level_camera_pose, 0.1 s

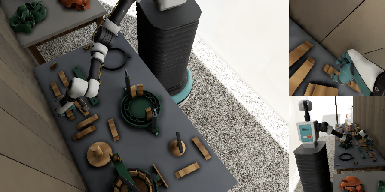R -409 1050 485, -9 98 15, -85 0 -53, 22, tips 15 21 124, 15 73 126, 7 43 74, -10 40 66, -22 39 60. Base. Camera 1104, -1 87 48, 100 1 0
R398762371491598515415500447022t500500500i500500500m500500500r500500500l500500500 B500500500

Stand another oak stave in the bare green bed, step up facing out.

R398763371491598515415500448022i500500499r500500499
